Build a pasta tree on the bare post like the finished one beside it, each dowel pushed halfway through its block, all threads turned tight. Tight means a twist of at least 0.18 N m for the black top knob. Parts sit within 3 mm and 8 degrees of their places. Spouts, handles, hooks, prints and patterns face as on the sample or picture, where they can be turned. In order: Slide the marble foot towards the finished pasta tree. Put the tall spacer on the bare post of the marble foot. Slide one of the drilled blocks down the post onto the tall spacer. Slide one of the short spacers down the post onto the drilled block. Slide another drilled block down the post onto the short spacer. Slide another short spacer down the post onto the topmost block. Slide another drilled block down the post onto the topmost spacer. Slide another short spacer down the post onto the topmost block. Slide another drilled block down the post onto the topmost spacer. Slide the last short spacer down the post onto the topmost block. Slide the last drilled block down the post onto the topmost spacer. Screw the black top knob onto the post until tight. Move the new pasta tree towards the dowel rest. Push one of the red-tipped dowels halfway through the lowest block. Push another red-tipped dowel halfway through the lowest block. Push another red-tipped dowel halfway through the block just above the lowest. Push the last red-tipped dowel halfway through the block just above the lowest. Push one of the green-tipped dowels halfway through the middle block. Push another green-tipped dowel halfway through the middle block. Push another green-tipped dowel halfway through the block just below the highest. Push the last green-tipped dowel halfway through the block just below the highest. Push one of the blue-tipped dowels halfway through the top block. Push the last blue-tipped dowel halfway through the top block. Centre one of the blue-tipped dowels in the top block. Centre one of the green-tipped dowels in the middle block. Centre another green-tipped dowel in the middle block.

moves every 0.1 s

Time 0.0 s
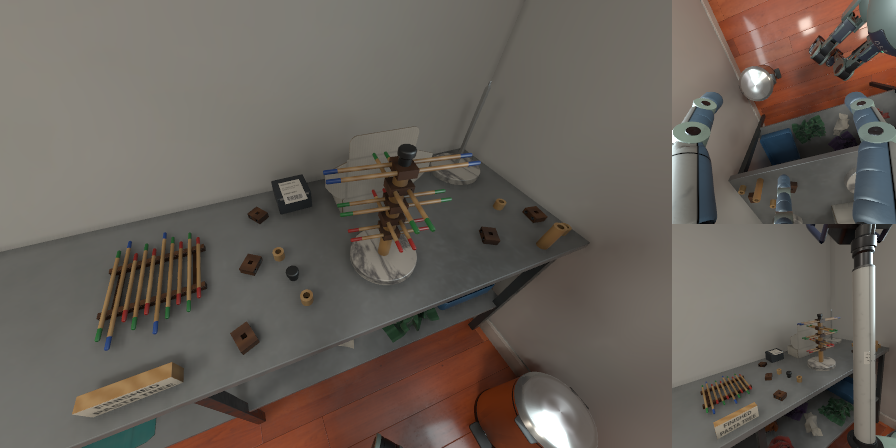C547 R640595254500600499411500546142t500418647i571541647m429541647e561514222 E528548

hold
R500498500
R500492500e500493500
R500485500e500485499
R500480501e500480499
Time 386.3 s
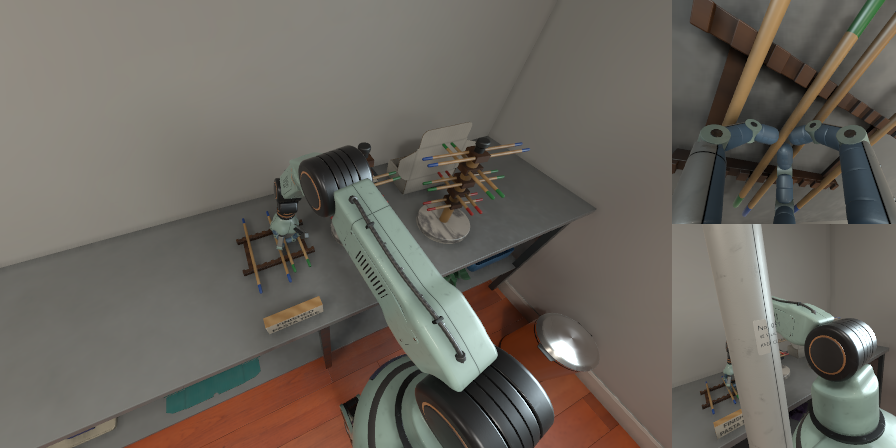C550 R451692383481598491410479461012t500484633i511507633m490507634e499575333 E478550

Rm505496499
Ri495497500m505496499
Ri495497499m505496499
Ri497498499m502498499
R501501500t500503499i497498497m503497497
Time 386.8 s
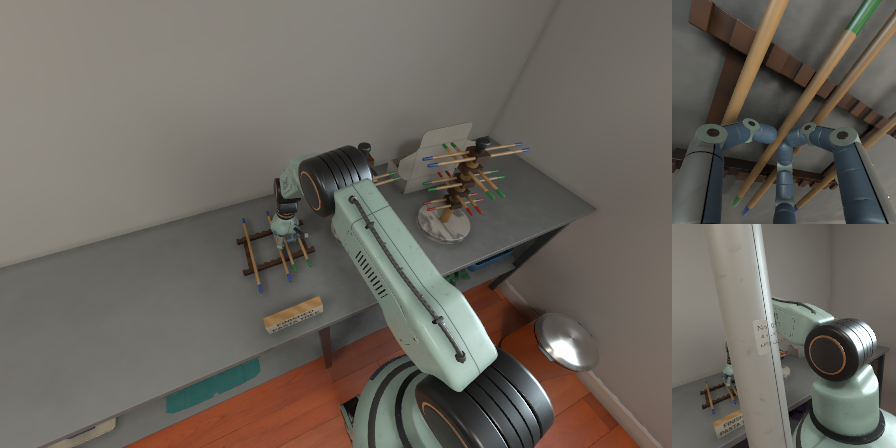C550 R451692383481598491410479461007t500483633i507505634m494505634e499575333 E478550

Rt500506497i495496494m506496494
Ri495496495
hold
Rm505496496
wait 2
R500492500
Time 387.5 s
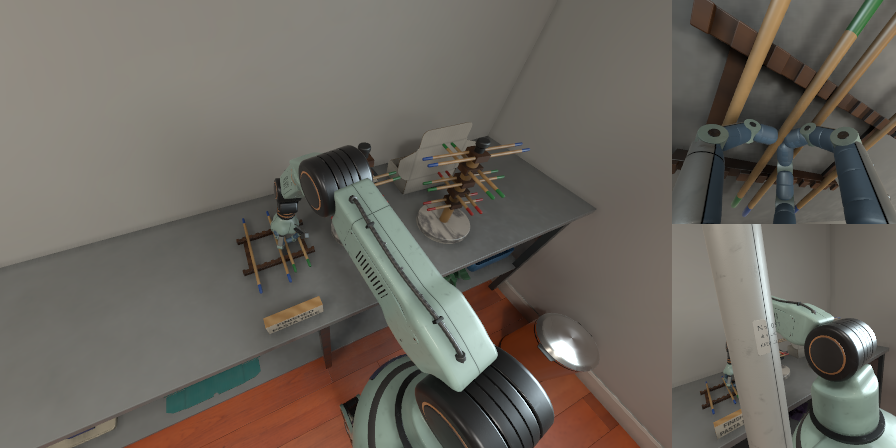C550 R451692383481598491410479461005t500484632i507505632m494505632e499575333 E478550

R501483499
R503475497
R506471495
R512464491
R518459487500500499500
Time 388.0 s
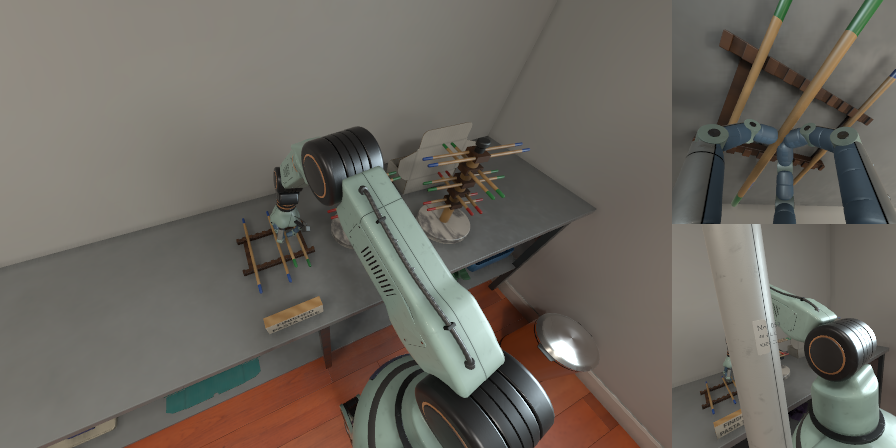C550 R454678381480598492410479461005t500484633i507505632m494505632e502562329 E478550

R522457484
R524458482
R525460480
R527461479500500499500
R530463478
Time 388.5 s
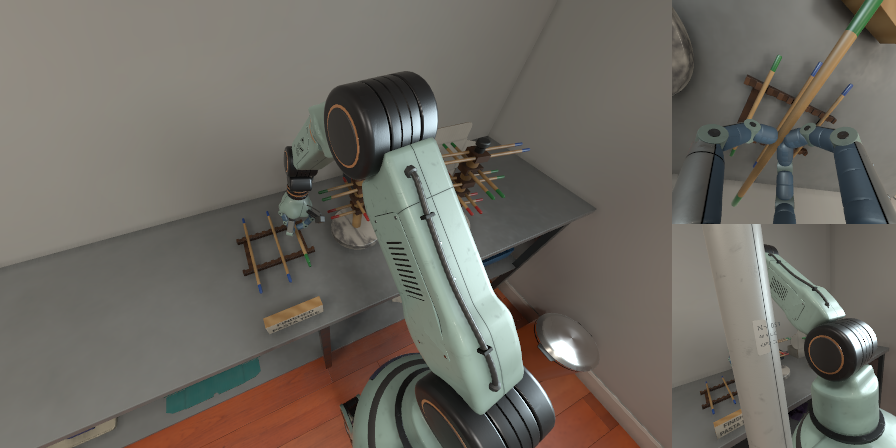C550 R467656371481598493410480461005t500484633i507505632m494505632e513540317 E478550

R531464478
R533466479500501499500
R534467479
R536468480
R539470483499501498500
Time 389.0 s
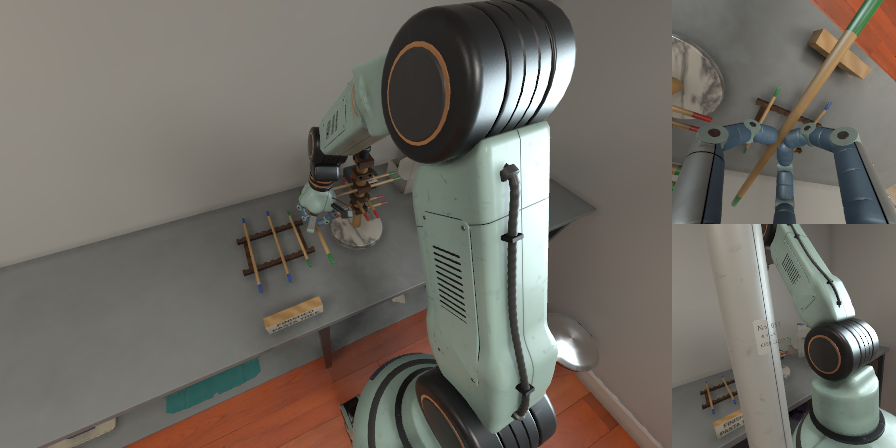C550 R485638360482598494410481462005t500484633i507505632m494505632e526523301 E478550

R543475486
R546480488
R548486491500500499500
R550491495
R552495501
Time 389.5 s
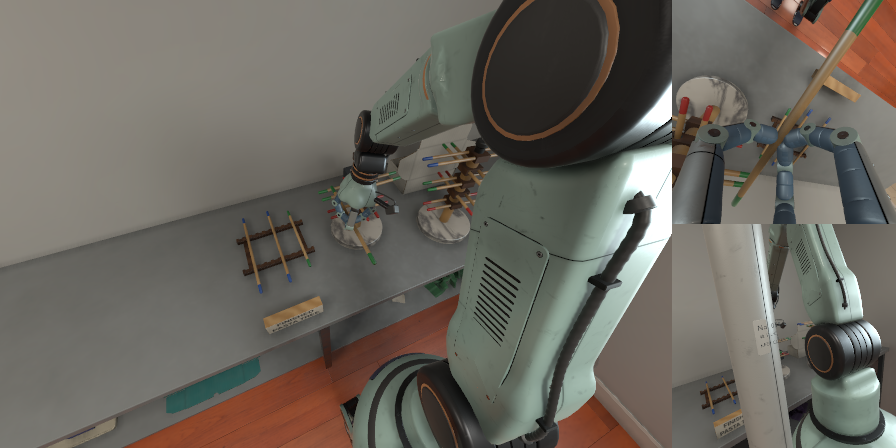C550 R511628354483598494409482463005t500484633i507505632m494505632e537516289 E478550

R551498507
R549500514
R545501519500501498500
R534502518
R522501513
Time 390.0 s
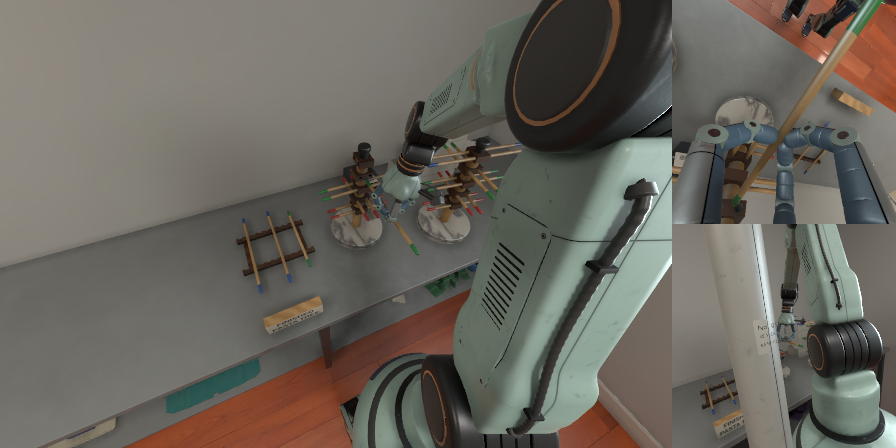C550 R535628361483598494408482464005t500484633i507505632m494505632e543517293 E478550

R511500507
R505500503
hold
hold
hold
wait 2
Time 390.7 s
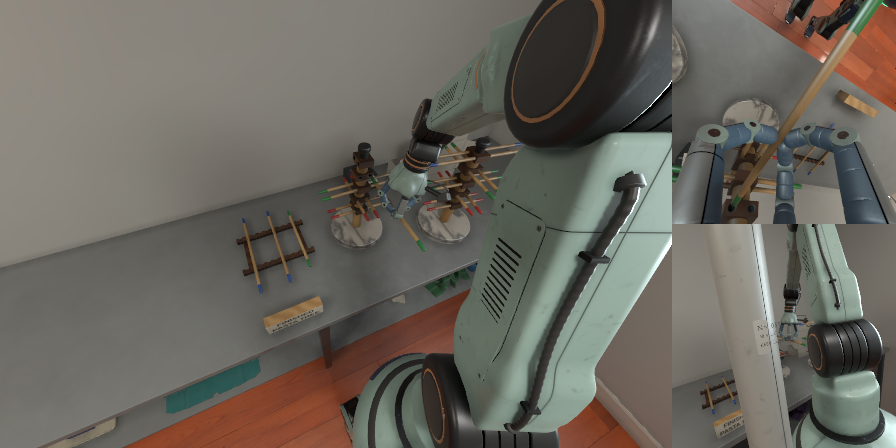C550 R538628363484599494408483464005t500484633i507505632m494505632e544517294 E478550

R499500503500499500500
R499501507500498500500
R498501509500498501500
R497501509
R497500509
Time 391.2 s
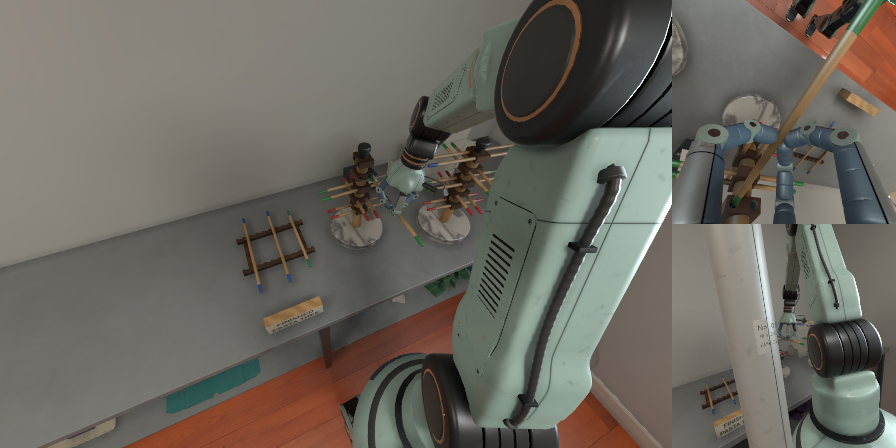C550 R537628366483598493409482462005t500484633i507505632m494505632e544519297 E478550

R496500510
R495500512
R494500512
R496500510
hold
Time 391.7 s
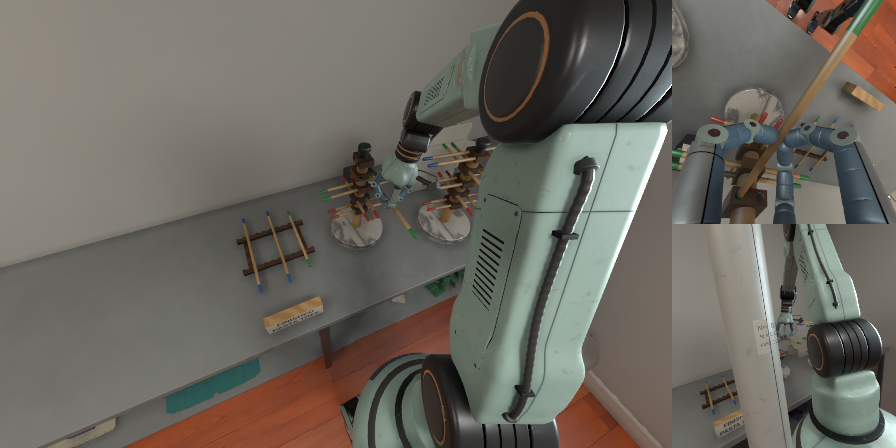C550 R535628372484598493409482462005t500484633i507505632m494505632e544521301 E478550

hold
hold
hold
R498500503
R496500508
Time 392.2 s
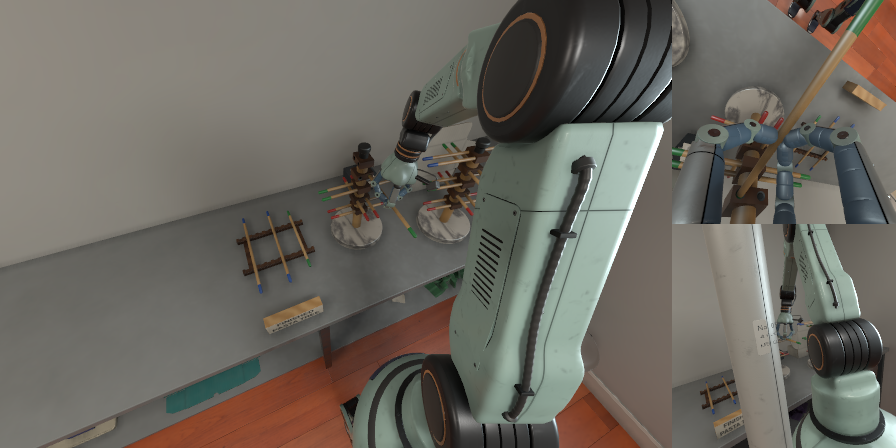C550 R534628373483598493409482462005t500484633i507505632m494505632e544521302 E478550

R494500514
R492499519
R492500519
R493500516501500499500
R495500511
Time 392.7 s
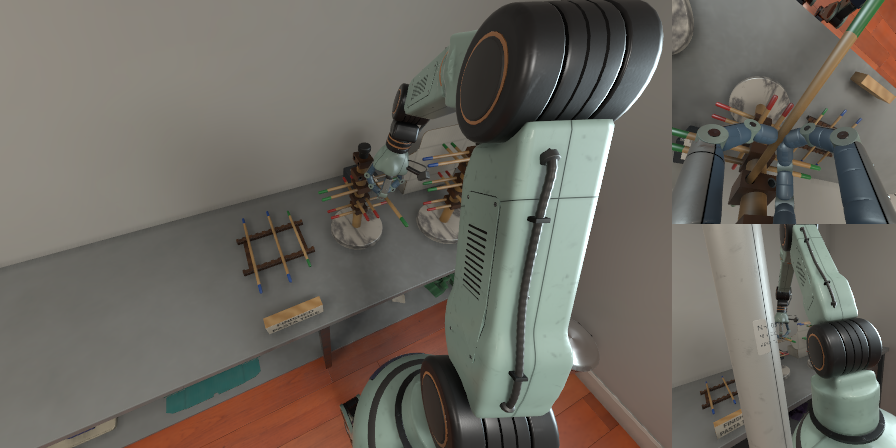C550 R530628382485599494409483462005t500484633i507505632m494505632e542525308 E478550

hold
hold
R500500500
hold
Rt500504498i497497497m503497497
Rt500502499i502500499m498500499
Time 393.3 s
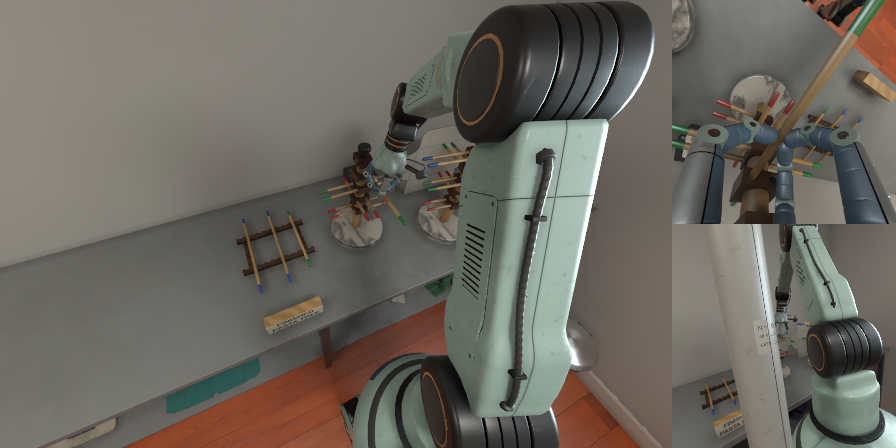C550 R530628382484599494409483462005t500484633i507505632m494505632e542526309 E478550

Rt500499500i507503501m492503500
Rt500498500i509504501m491504500
Ri508504501m491504501
Rm495502501
Ri501501500m498501500
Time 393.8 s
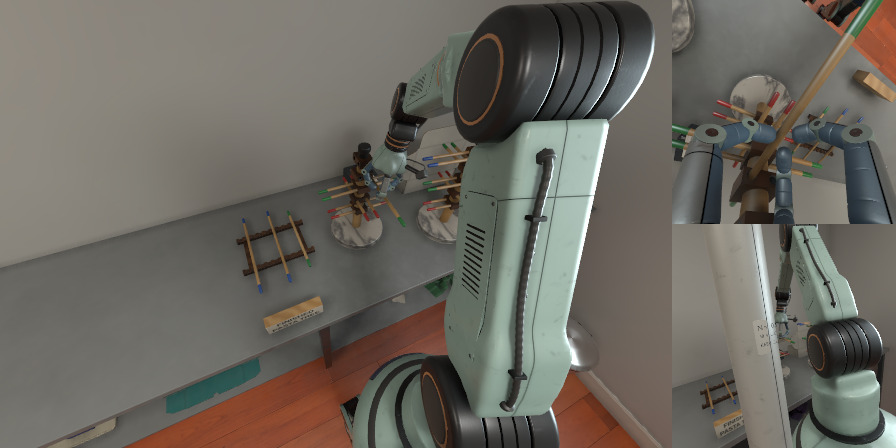C550 R530628382484599494409483462021t500482633i516509633m484509633e542526309 E478550

hold
hold
hold
R503492496500499501500
R507486490500497501500
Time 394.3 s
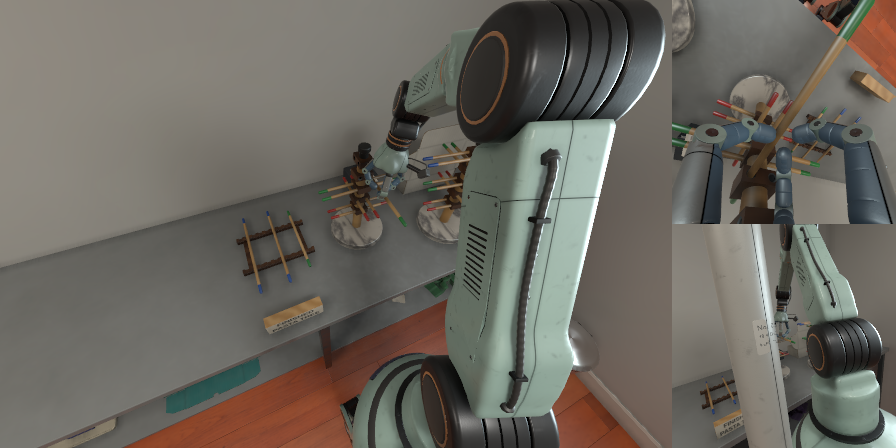C550 R531626381484598494410483461021t500482633i516509633m484509632e542525308 E478550

R512489477501491500500
R516497466502485501500
R518502461503482501500
R518503460503482501500
R518503460503482501500
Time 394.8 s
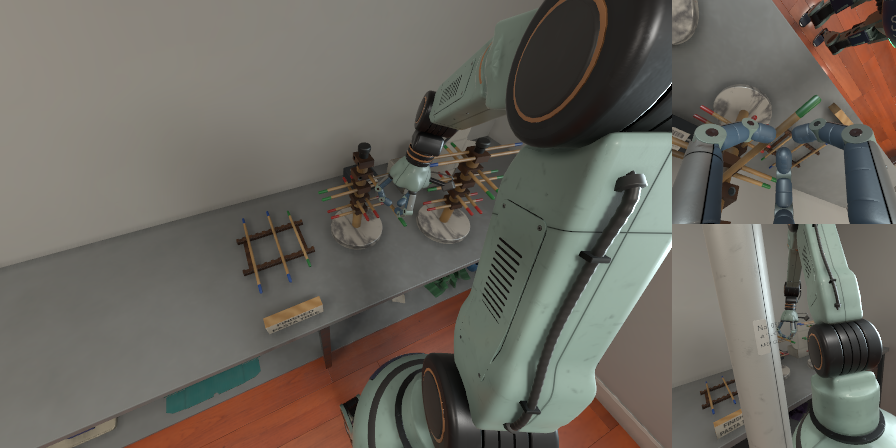C550 R540625362483598494425483436021t500482633i516509633m484509632e545517294 E478550

R517504462502482501500
R513509467502485500500
R509513476501490500500
R502512492500495500500
R496508506
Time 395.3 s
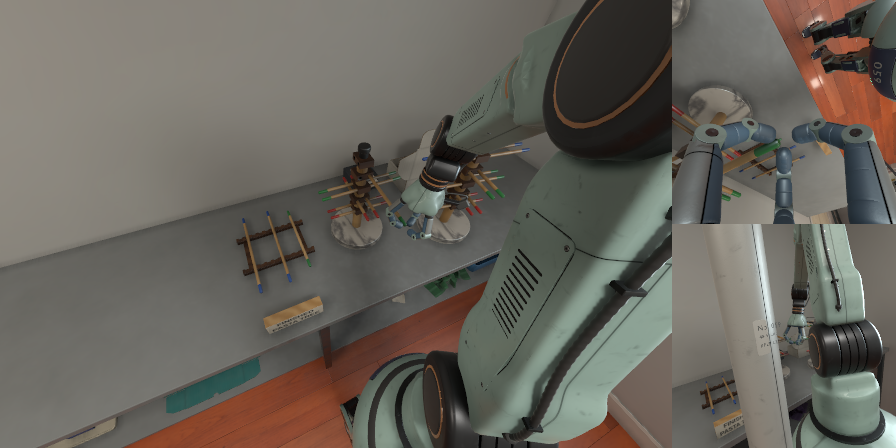C550 R544630351483598493440485422021t500482633i516509633m484509632e546514286 E478550

R494504514
R493501517
R491499522
R489499527
R489499529
